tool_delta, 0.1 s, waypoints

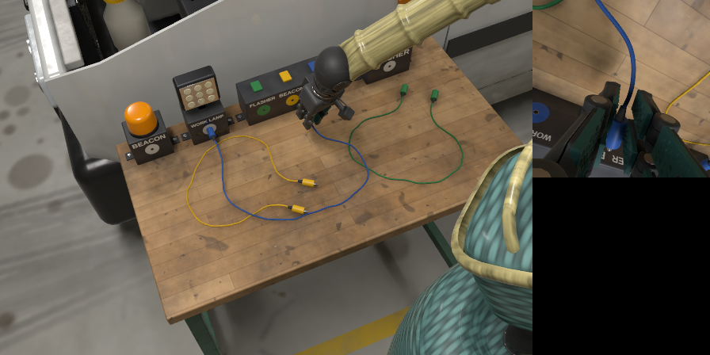R 13 1040 894, -24 93 28, -84 -5 -55, 15. Base. Camera 1148, -7 82 57, 100 9 0

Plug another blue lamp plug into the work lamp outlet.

R508460509506519512485 B500500500
